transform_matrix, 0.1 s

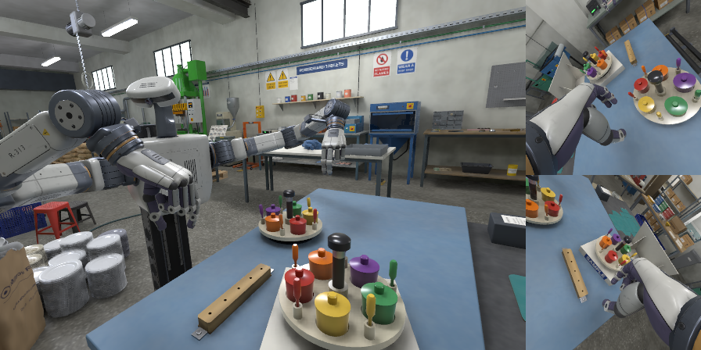R 579 -219 238, 0 0 -100, 64 77 0, 21, tips 15 21 124, 15 73 126, 7 43 74, -10 40 66, -21 39 60. L 515 359 223, 0 0 -100, -45 90 0, 54, tips 15 -12 124, 23 -82 126, 6 -82 126, -10 -40 66, -21 -39 59. Base. Camera 1000 -384 416, -72 65 -23, 68 73 -5
right matrix: -0.766 0.643 0.003 0.579 0.643 0.766 0.004 -0.219 0.000 0.005 -1.000 0.238; gripper: 0.021; thumb: 0.015 0.021 0.124; index: 0.015 0.073 0.126; middle: 0.007 0.043 0.074; ring: -0.010 0.040 0.066; little: -0.021 0.039 0.060
left matrix: -0.895 -0.446 -0.003 0.515 -0.446 0.895 0.000 0.359 0.003 0.001 -1.000 0.223; gripper: 0.054; thumb: 0.015 -0.012 0.124; index: 0.023 -0.082 0.126; middle: 0.006 -0.082 0.126; ring: -0.010 -0.040 0.066; little: -0.021 -0.039 0.059
base: 0.000 0.000 0.000

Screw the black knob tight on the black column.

right matrix: -0.766 0.643 0.003 0.580 0.643 0.766 0.003 -0.219 0.000 0.004 -1.000 0.238; gripper: 0.022; index: 0.015 0.072 0.126; middle: 0.007 0.044 0.074; little: -0.021 0.039 0.059
left matrix: -0.838 -0.546 -0.001 0.544 -0.546 0.838 -0.001 0.403 0.002 0.000 -1.000 0.229; thumb: 0.015 -0.012 0.125; index: 0.023 -0.081 0.126; middle: 0.006 -0.082 0.125; ring: -0.010 -0.040 0.065
